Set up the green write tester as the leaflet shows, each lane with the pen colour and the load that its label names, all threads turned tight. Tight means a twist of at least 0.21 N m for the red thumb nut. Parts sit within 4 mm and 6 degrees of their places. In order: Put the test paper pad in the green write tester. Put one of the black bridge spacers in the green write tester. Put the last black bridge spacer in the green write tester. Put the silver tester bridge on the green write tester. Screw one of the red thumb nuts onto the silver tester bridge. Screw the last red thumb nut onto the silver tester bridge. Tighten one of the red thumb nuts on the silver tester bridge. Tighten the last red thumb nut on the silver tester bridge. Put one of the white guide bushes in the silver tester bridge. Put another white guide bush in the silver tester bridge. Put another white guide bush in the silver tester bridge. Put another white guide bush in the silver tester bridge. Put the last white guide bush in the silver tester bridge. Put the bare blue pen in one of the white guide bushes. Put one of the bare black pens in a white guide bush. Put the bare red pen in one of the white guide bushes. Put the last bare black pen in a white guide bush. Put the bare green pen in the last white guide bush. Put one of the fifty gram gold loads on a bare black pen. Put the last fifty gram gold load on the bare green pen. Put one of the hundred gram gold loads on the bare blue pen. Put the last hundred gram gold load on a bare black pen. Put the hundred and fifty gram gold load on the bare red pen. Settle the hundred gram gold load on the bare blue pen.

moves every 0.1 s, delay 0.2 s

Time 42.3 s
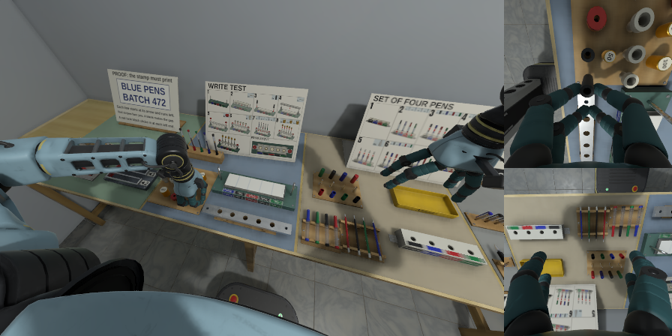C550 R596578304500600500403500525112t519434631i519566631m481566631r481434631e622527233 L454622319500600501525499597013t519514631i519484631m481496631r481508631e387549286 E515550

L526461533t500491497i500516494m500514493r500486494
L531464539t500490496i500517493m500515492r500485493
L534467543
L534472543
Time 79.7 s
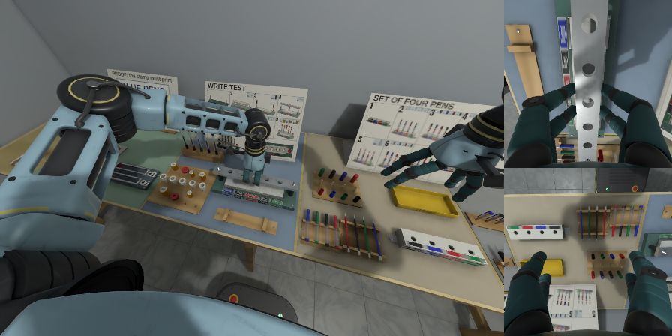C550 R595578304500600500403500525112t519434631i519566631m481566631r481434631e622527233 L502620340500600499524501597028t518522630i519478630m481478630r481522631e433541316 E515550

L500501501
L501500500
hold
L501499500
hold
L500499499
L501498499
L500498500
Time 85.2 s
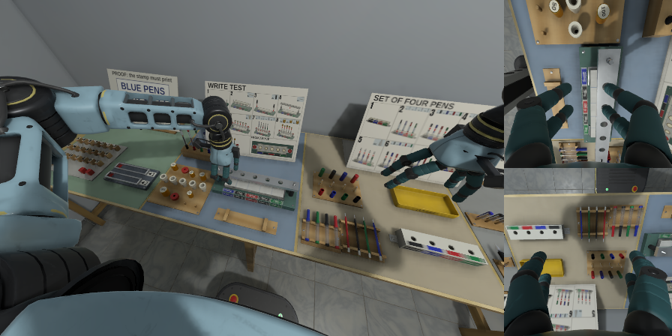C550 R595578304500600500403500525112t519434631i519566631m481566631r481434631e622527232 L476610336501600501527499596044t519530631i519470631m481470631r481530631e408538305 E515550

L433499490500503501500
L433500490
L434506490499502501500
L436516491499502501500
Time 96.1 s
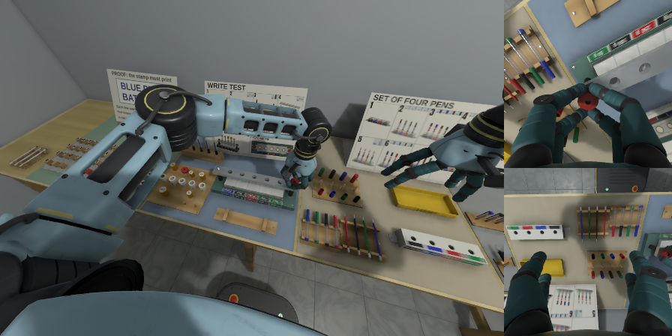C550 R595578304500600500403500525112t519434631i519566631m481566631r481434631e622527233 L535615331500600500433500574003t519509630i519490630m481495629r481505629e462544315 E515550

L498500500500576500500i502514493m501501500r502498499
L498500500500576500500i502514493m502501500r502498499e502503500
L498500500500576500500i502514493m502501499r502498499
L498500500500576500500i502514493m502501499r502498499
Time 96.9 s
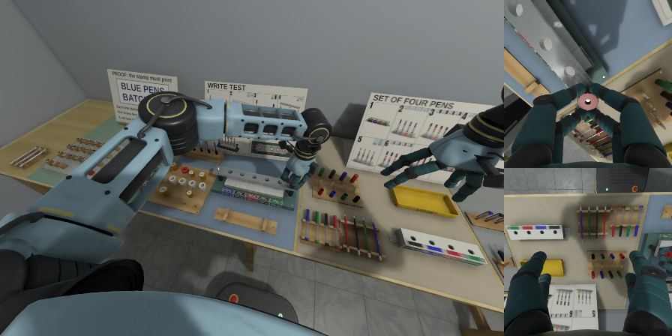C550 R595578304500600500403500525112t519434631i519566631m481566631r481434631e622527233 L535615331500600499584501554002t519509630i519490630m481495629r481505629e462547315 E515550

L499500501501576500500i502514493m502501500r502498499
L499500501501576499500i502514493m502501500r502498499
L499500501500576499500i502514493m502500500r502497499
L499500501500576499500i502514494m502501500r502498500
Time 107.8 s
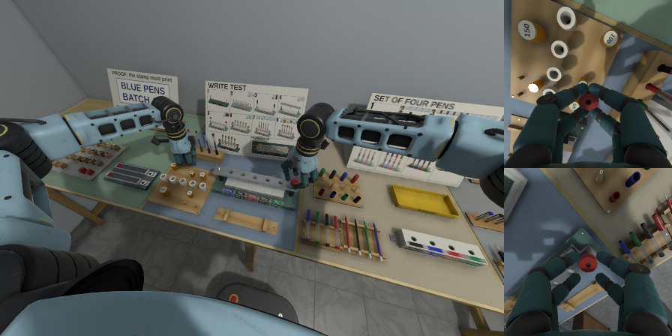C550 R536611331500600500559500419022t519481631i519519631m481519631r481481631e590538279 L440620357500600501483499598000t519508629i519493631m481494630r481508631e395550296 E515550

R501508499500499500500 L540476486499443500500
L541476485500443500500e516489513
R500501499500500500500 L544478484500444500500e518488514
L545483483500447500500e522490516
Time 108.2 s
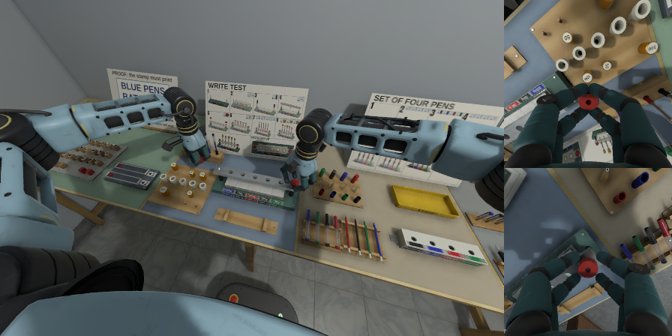C550 R536615331500600500561500421022t519481631i519519631m481519631r481481631e590540279 L453612353500600500426499568000t519508629i519493631m481494630r481508631e399547299 E515550

L539493485500457499500e521495515
L527505490500471499500e516498511
L514510495500484499500e510502507
L505508497
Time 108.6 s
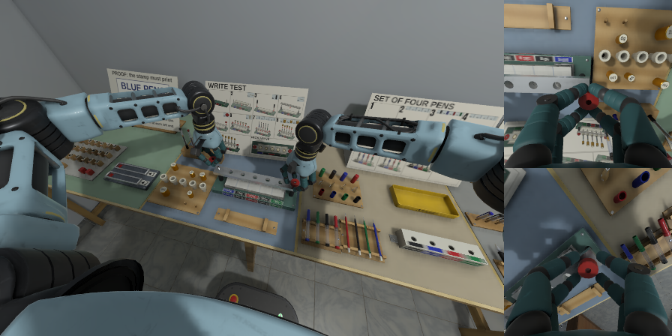C550 R536615331500600500561500421022t519481631i519519631m481519631r481481631e590540280 L467607348499600501402499517000t519508629i519493631m481494630r481508631e405544303 E515550

L501504498500497500500
hold
R501500498
hold
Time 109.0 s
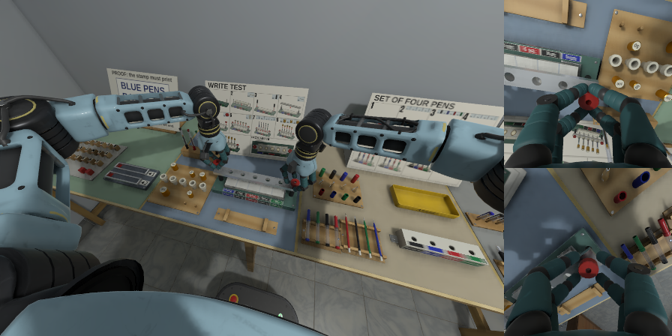C550 R536615331500600500561500421022t519481631i519519631m481519631r481481631e590540280 L469610348499600500400499508000t519508629i519493631m481494630r481508631e407544305 E515550

L500499499500497499500
L500501499500483499500
L501503500500469499500
L501506500500470500500
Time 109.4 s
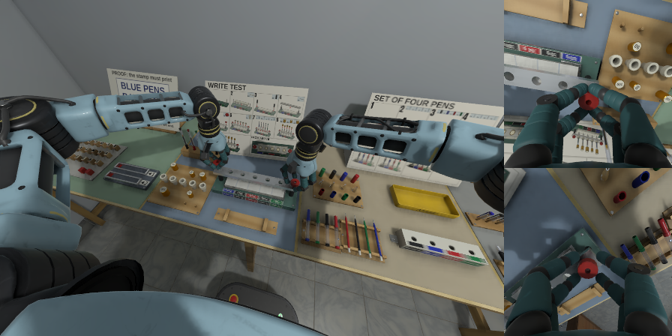C550 R536615331500600500561500421022t519481631i519519631m481519631r481481631e590540279 L469610348500600500400500505000t519508629i519493631m481494630r481508631e406544305 E515550

L501508499500481500500
L501510499
L500510499
L500507499
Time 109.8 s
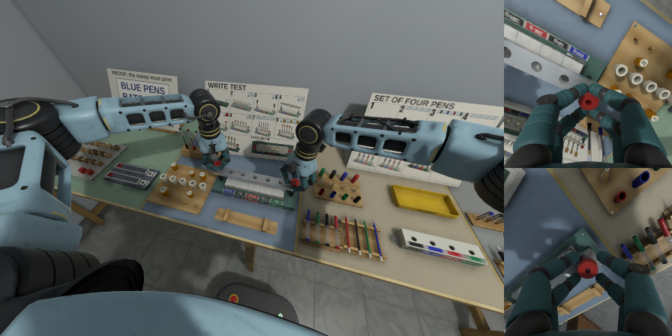C550 R536615331500600500561500421022t519481631i519519631m481519631r481481631e590540279 L469612348500600500403500477000t519508629i519493631m481494630r481508631e407545305 E515550

hold
hold
hold
Rt500504500i500495500m500495500r500505500 L500500500500512500500
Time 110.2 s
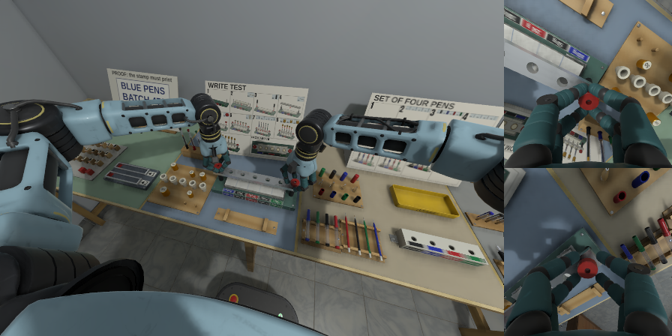C550 R536615331500600500561500421022t519481631i519519631m481519631r481481631e590540280 L469615348500600500403500476000t519508629i519493631m481494630r481508631e407546305 E515550

R500499499500501500500 L500500500500526500500
R500499499500503500500t500504500m500495500r500505500 L500500500500546500500
R500499499500506500500t500504500i500495500m500495500r500505500 L500500500500561500500e500499500
R500500500500515500500t500504500i500495500m500495500r500505500 L500500500500572500500
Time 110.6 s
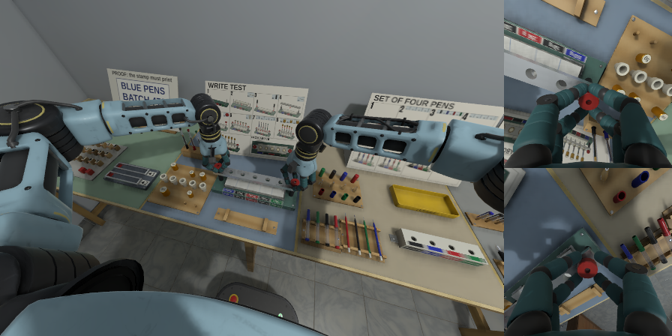C550 R536615331500600500561500421015t519485631i519515631m481515631r481485631e590540280 L469615348500600500400500492000t519508629i519493631m481494630r481508631e407546305 E515550

R501500500500527500500t500504500i500495500m500495500r500505500 L500500500500576500500
R501500499500545500500t500502500i500495500m500495500r500505500e498496500 L500500500501578500500
R501500499500560500500t500499500i500501500m500501500r500503500 L500500500501578500500
R501500499500571500500t500503499i500496498m500495498r500505498e496492500 L500500500501578500500e501500501
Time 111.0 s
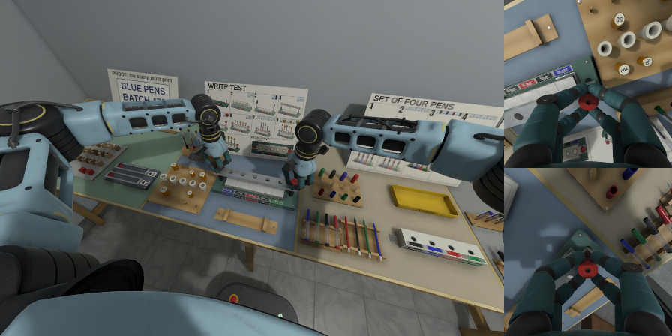C550 R536615331500600500544500410006t519488631i519511631m481511631r481489631e590540280 L469615348500600500424501565000t519508629i519493631m481494630r481508631e407547306 E515550

R501500499500575500500t500506497i500491495m500490495r500509495 L500500501501578500500
R501500499500576500500t500509496i500487494m500486494r500512494e496491500 L501500501501578500500
R501500499500576500500 L501500501501578500500
R501499499500577500500m500489495e495490500 L501500500501578500500
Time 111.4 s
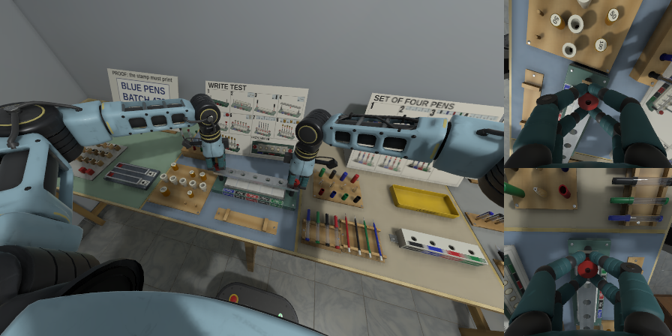C550 R536615331500600500467500405003t519490630i519509630m481509631r481491631e589537280 L469615348501600500502500600000t519508629i519492631m481493630r481507631e407547305 E515550

R501499499500577501500 L501500500501578500500
R502499499500577501500i500490496e494490500 L501500500501578500500
R502499499500577501500 L501500500501578500500
R501499499500577500500e492489500 L501500500501578500500e502499501
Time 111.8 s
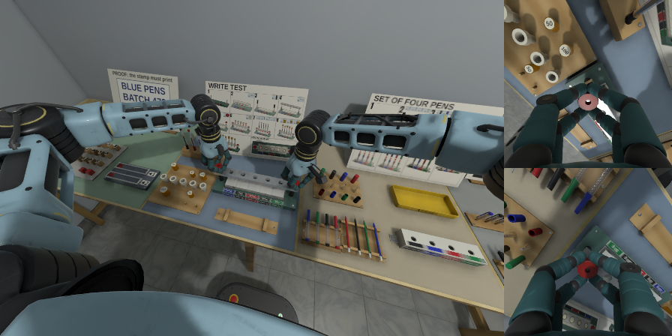C550 R536615331500600501407500465002t519490630i519508630m481508630r481491630e588535280 L469615348501600500579500562000t519507629i519492631m481493630r481507631e407548305 E515550

R501499499500577500500 L501500500501579500500
R501499499500576500500e491488500 L501500500501579500500
R501499499500576501500 L501500500501579500500
R501499499500576501500e490487499 L502500500500578500500
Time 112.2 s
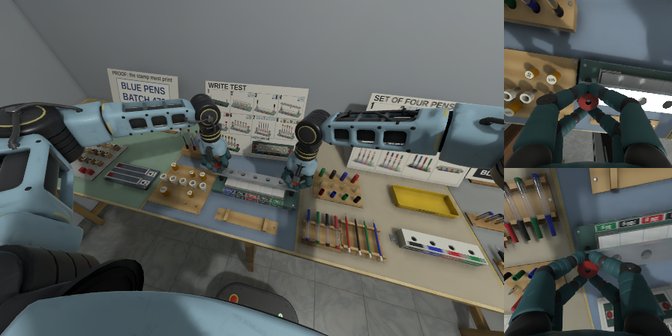C550 R536615331500600501413500549002t519491630i519509630m481508630r481492630e586531280 L469615348500600500598500478000t519507629i519492631m481493630r481507631e407547305 E515550

R501499499500577501500e493492500 L502500500500578500500
R501499499500577500500 L502500500500578500500
R501499499500577500500e499499500 L502500500500578499500
R501499499500577500500 L502500499500578499500
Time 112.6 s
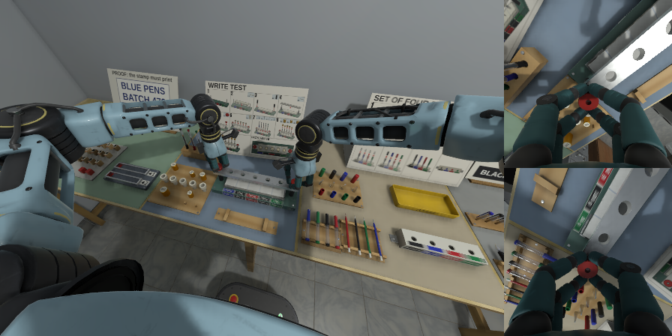C550 R536615331500600500482500598002t519491630i519509630m481508630r481492630e583527279 L469615348500600500545500411000t519508629i519493631m481493630r481507631e407548305 E515550

R501499499500577500500e502503500 L502500499500577500500
R501499499500576500500 L501500499501571500500
R501499499501576500500e500501500 L501500499501561500500e501498502
R501499499501576500500e501501500 L501500499500541500500
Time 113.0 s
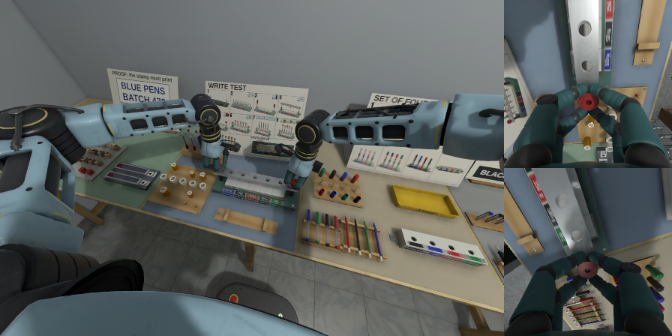C550 R536615331500600500564500577002t519491630i519508630m481508630r481492630e583527279 L469615348500600500460500408000t519508629i519493631m481494630r481508631e407548305 E515550

R500499499501576500500 L501500499500522500500
R501499499500570501500
R501499499500560500500e492492500
R501499499500540500500
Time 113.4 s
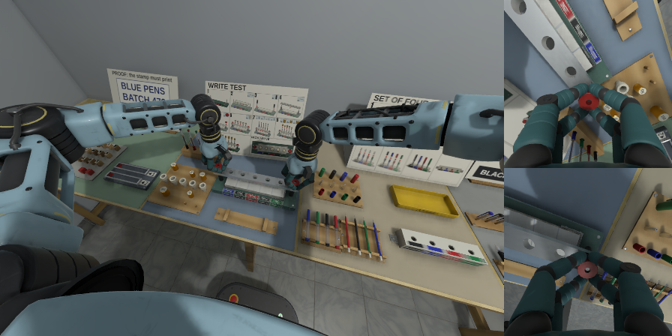C550 R536615331500600500600500501002t519491630i519508630m481508630r481492630e583527279 L469615348500600500424500435000t519508629i519493631m481494630r481508631e407548305 E515550

hold
hold
Rt499503499i500493497m500493497r500507497
Rt499504499
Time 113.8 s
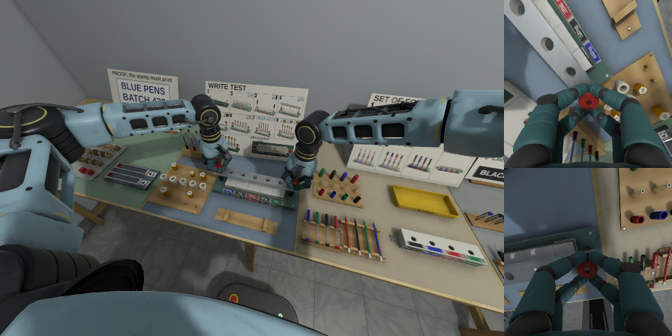C550 R536615331500600500591500458002t519491630i519508630m481508630r481492630e581525279 L469615348500600500423500436000t519508629i519493631m481494630r481508631e407548305 E515550

Ri500491496m500491496r500509496
Rt500503499i500496498m500496498r500505498 Lt499496499i500510495m500508496r500489495
Rt500500499i500501500m500499500r500501500 L501500499500499500500t499502501i500502498m500500499r500497498
R501499500500499500500t500498500i500502500m500502500r500498500 L501500499500498500500t499508502i500493500m500491501r500507500
R501500500500497500500t500496500i500504500m500504500r500496500 L500500499500496500500t499509501i500490500m500489501r500510500
R501500499500490500500t500494500i500507500m500508500r500492500 L500500499500490500500t499509502i500489501m500488502r500511501
R501500499500479500500t500493500i500509500m500509500r500491500 L501499499500480500500t500506501i500490501m500491501r500509501
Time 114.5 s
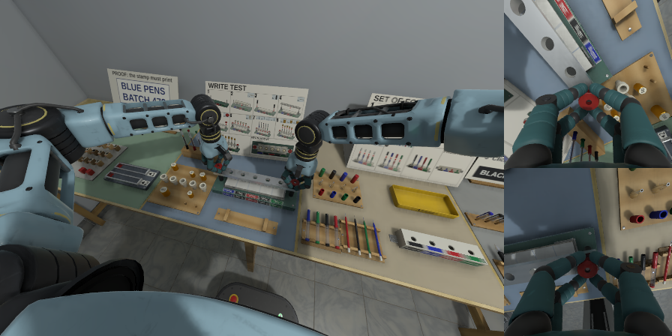C550 R536615331500600500591500458005t519489630i519510630m481509631r481490631e581525279 L469615348500600500424500435002t519510630i519491630m481492629r481509631e407548305 E515550

R501499499500464500500t500496501m500508500r500492500 L501499499500464500500t500502500i500496500m500497500r500504500
R500499498500447500500i500503500m500503500r500497500e507510501 L501499499500447500500i500499500r500500499
R500500498500435500500 L500499499500433500500t500499500i500501500m500501500r500499500
R500500498500428500500r500501500e508512501 L500499499500426500500
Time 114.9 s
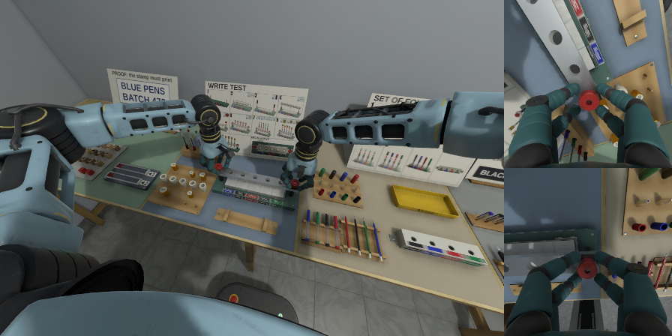C550 R536615331500600500597500477020t519482630i519518630m481518631r481482631e582526279 L469615348500600500438500421022t519519631i519480631m481481631r481519631e407548305 E515550

R501500499500425500500 L500499499500424500500i500501500r500499500
R501499499500424500500e508512501 L501499499500423500500
R501500499500424500500i500500501 L501499498500423500500
R501499499500425500500e506511501 L501499498500423500500e502497501
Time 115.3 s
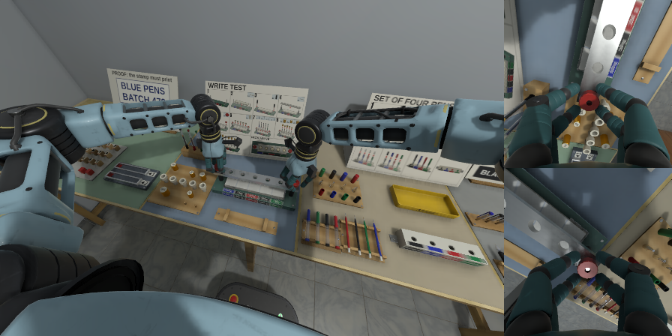C550 R536615331500600500586500551021t519482631i519518630m481519631r481481631e585530279 L469615348500600500513500401021t519518631i519481631m481482631r481519631e407548305 E515550

R500500499500425500500 L500500498500423500500
R500499499500425500500e504510501 L500499499500423500500
R500500499500424500500 L500499499500422500500
R501500499500424500500e503509501 L501499499500422500500
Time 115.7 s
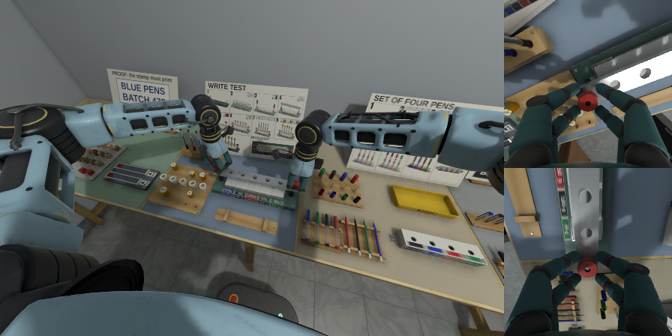C550 R536615331500600501516499599021t519482631i519519631m481519631r481482631e587533279 L469615348500600500585500447020t519518631i519482631m481482631r481518631e407548305 E515550

R501500499500424500500 L501499499500423500500
R501500498500425500500 L501499499500423500500e502497501
R500499498500425500500 L500499499500423500500
R500500498500425500500e501507501 L500499499500423500500
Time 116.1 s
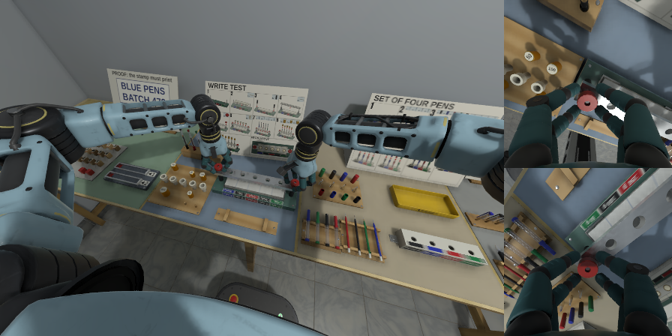C550 R536615331500600501435499576021t519482631i519519631m481519631r481482631e589537279 L469615348500600500595500532020t519518631i519482631m481482631r481518631e407548305 E515550

R500499499500424499500 L500500498499423500500
R501500499500424499500 L501499499499423500500
R500500499500424499500e500506501 L501500499499423500500
R501500499500425500500 L501499499500423500500
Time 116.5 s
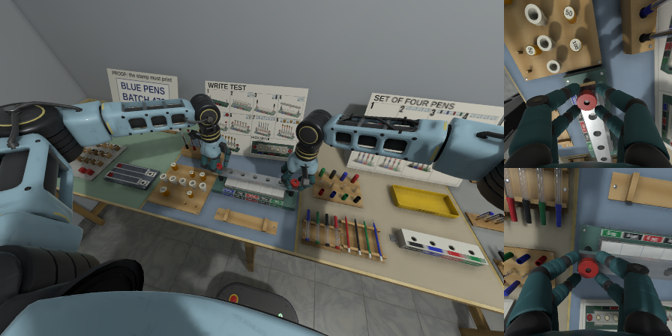C550 R536615331499600500400499501021t519482631i519519631m481519631r481482631e590539279 L469615348501600500536500593020t519518631i519482631m481482631r481518631e406547305 E515550

R500499499500425500500 L500500499500423501500e502497501
R501499499500424500500 L500499498500422500500
R500499499500424500500e501505500 L501499499499422500500
R501500499501424500500 L501499499500423500500
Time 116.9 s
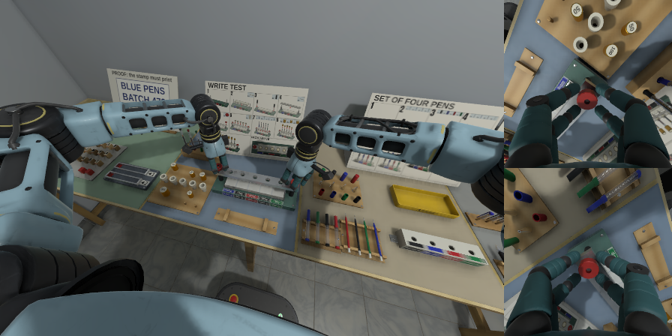C550 R536615331500600500435500424021t519482631i519519631m481519631r481482631e590541280 L469615348500600500451500587020t519518631i519482631m481482631r481518631e407547305 E515550

R500500499501429500500 L500499499499427500500
R500500498501435500500e501504500 L500500499500434500500
R501499498500451500500 L500499499500449500500
R501499499500471500500 L500499499500470500500
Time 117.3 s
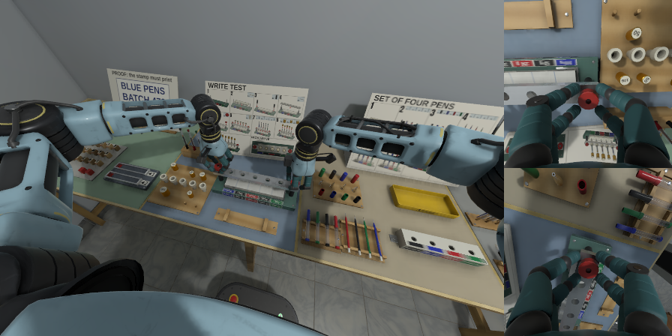C550 R536615331500600500515500401021t519482631i519519631m481519631r481482631e591543280 L469615348500600500402500518020t519518631i519482631m481482631r481518631e407546305 E515550

R501499499500487500500
hold
hold
hold
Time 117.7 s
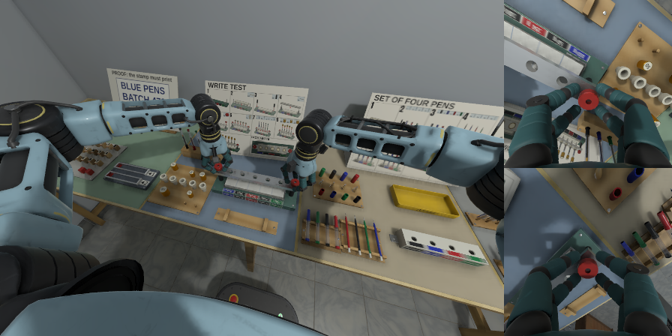C550 R536615331500600500555500417021t519482631i519519631m481519631r481482631e591544280 L469615348500600500404500473020t519518631i519482631m481482631r481518631e407547305 E515550

R500499499500501500500t500505500i500494500m500496501r500504501 Lt500494500i500505500m500505500r500495500
L501499498500501500500
R500500499500503500500t500505500i500494500m500496500r500505500 L501499499500503500500t500494500m500505500
R501500499500506500500t500505500i500494500m500494500r500506500 L501499499500506500500t500499499i500505500m500505500r500495500
R501500499500515500500t500505500i500494500m500494500r500506500 L501500499500515500500i500505500m500505500r500495500
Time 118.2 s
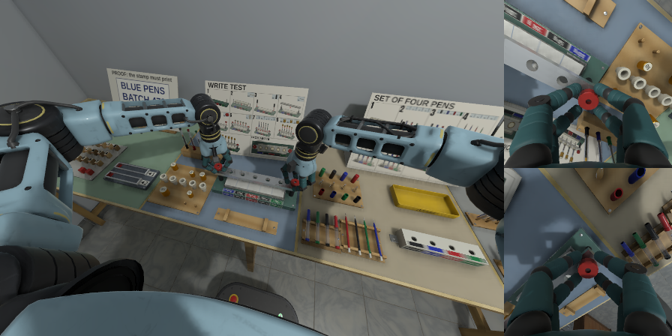C550 R536615331500600500556500417014t519485631i519515631m481516631r481484631e591544280 L469615348500600500404500473013t519514632i519485631m481485631r481515631e407547305 E515550

R501500499500527500500t500505500i500499500r500506500 L501500499501527500500m500505500
R501500499500545500500t500506500m500500499r500500499e499497500 L500499499501545500500i500499500m500505500r500498500e502498501
R501500499500560500500t500502500i500496499m500497499r500503499 L500499499501561500500t500501500m500505500r500501500
R501500498500570500500t499504498i500491497m500492497r500508497e498493500 L500499499500571500500t500499500i500503499m500502499r500497499
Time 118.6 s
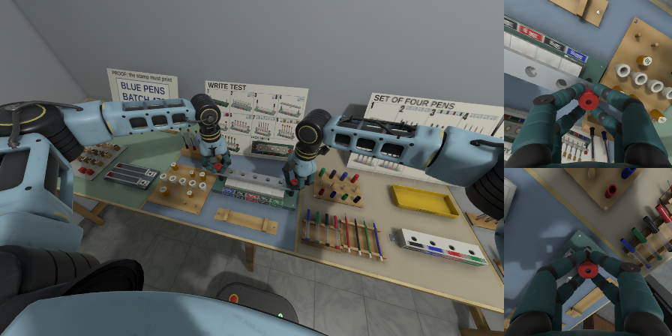C550 R536615331500600500543500410004t519490631i519510632m481512632r481489632e591544280 L469615348500600500401500487009t519514631i519488631m481490631r481511631e407547305 E515550

R500500498500574500500t499506496i500486494m500486495r500513495 L500499499500575500500t500496499i500510497m500505498r500492497
R500499499500575500500t500508495i500485493m500485493r500514493 L501499499500577501500t500493497i500516494m500507496r500488495
R500499499500575500500i500487494m500486494e497496501 L500499499501577500500t500492497i500516493m500509495r500488495
R500499499500576500500r500513494 L500499499501577500500i500516493m500510495
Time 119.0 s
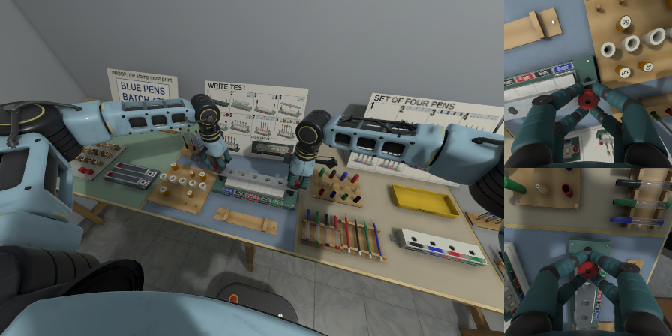C550 R536615331500600500472500404000t519492631i519508631m481511631r481490631e591542279 L469615348501600500418501557009t519513631i519487631m481494631r481509631e407547305 E515550

R501499499500576500500e497492500 L500499499501577500500
R501499499500576500500 L500499499501577500500r500490495e502497501
R501499499500576500500 L500499500501577500500
R501499499500576500500 L500499500501577500500
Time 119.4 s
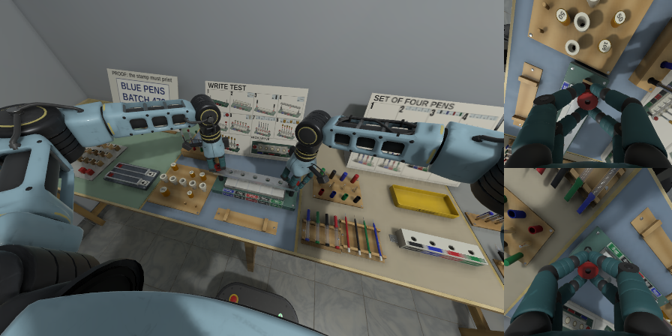C550 R536615331500600500409500459000t519494629i519507631m481510631r481491631e590541280 L469615348500600500492500600005t519510630i519489631m481494630r481507630e407548305 E515550

R501499499500576500500e497493500 L500498500501578500500
R501499499500575500500 L500498500501578500500
R501499500500575500500e495490500 L500498501500577500500
R501499499500576501500 L500498501500577500500
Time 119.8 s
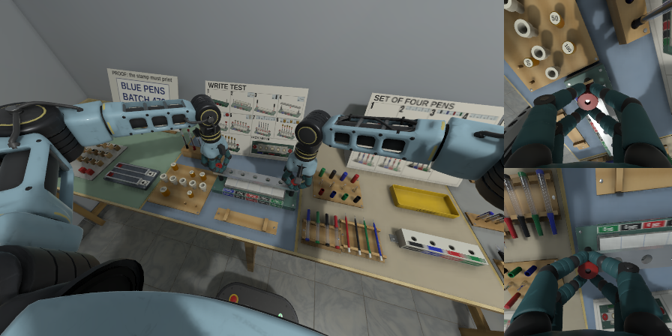C550 R536615331500600500410500543000t519494629i519507631m481510631r481491631e589538280 L469615348500600500572500570004t519510630i519489631m481494630r481507630e407547305 E515550

R501499499501576501500 L501498501501577500500
R501499499500576500500e495491500 L501498501501577499500
R501499499500575500500 L501498501501577499500
R501499499500576500500e492488500 L501498501500577500500
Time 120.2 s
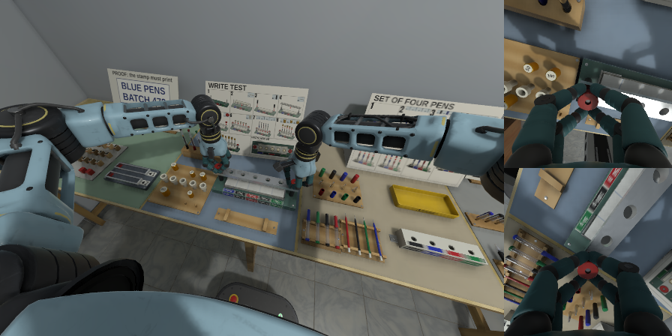C550 R536616331500600500474500597000t520494629i519507631m481510631r481491631e588536280 L469616348500600499599500489004t519510630i519490631m481494630r481507630e407548306 E515550

R501499499500576500500 L502498501501577500500e502497501
R501499499500576500500 L502498500501578500500i500513494m500507496r500489494
R501499499500575501500e493489499 L502498500500578499500
R501499499501575500500 L502498500500578500500
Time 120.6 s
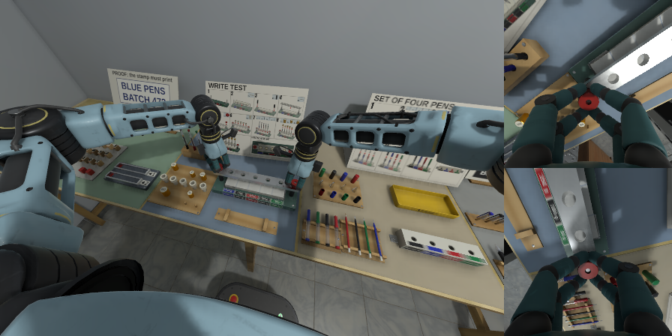C550 R536616331500600500557500582000t520494629i519507631m481510631r481491631e586532280 L469616348500600500555500416004t519511630i519491631m481496630r481507630e407548305 E515550

R501499498501574500500 L502498499500576500500
R501499498500569500500e490489500 L502498499501570500500
R501499499500559500500 L502498499500560500500m500506498r500490496
R501499499500540500500 L502497499500540500500
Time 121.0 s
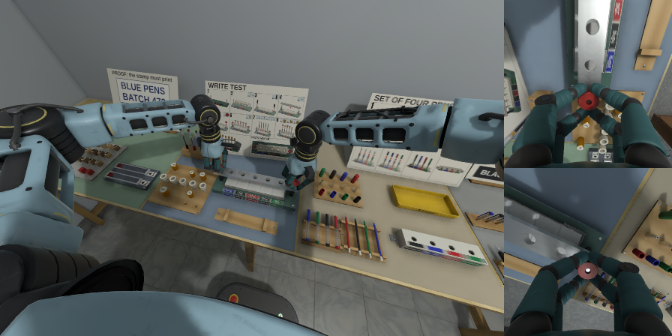C550 R536616331500600500599500511000t520494629i519507631m481509631r481491631e584528279 L469616348500600500469500405004t519511630i519491631m481496629r481506629e407548305 E515550

hold
hold
hold
hold
